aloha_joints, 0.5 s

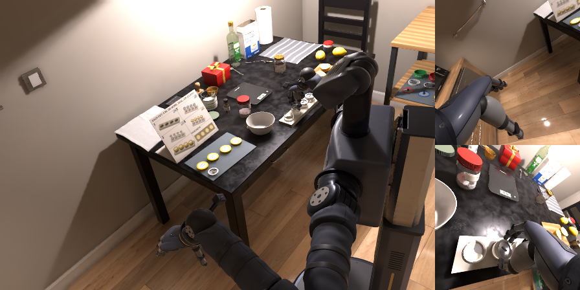R joints -7 47 42 92 33 -84 19, 375 -679 815, -5 6 -100, 65 -75 -8, 43, tips 15 18 125, 24 76 125, 6 76 125, -10 41 64, -21 39 58. L joints 47 99 -31 121 93 -65 19, 431 399 1028, 0 0 -100, -99 17 0, 96, tips 15 12 123, 21 -106 124, 4 -106 125, -13 -107 122, -28 -104 102. Torso joints 619. Base. Camera -2 894 1875, 38 -69 -61, -92 -37 -15
[0.825, 1.731, -0.540, 2.120, 1.623, -1.141, 0.324, 1.00, 0.015, 0.012, 0.123, 0.021, -0.106, 0.124, 0.004, -0.106, 0.125, -0.013, -0.107, 0.122, -0.028, -0.104, 0.102, -0.128, 0.822, 0.728, 1.606, 0.568, -1.463, 0.336, 0.45, 0.015, 0.018, 0.125, 0.024, 0.076, 0.125, 0.006, 0.076, 0.125, -0.010, 0.041, 0.064, -0.021, 0.039, 0.058, 0.619, 0.000, 0.000, 0.000]

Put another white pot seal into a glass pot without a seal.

[0.825, 1.731, -0.540, 2.120, 1.623, -1.141, 0.324, 1.00, 0.015, 0.012, 0.123, 0.021, -0.106, 0.124, 0.004, -0.106, 0.125, -0.013, -0.107, 0.122, -0.028, -0.104, 0.102, -0.133, 0.808, 0.731, 1.610, 0.556, -1.432, 0.335, 0.43, 0.015, 0.019, 0.125, 0.024, 0.075, 0.125, 0.006, 0.075, 0.125, -0.010, 0.041, 0.064, -0.021, 0.039, 0.057, 0.618, 0.000, 0.000, 0.000]
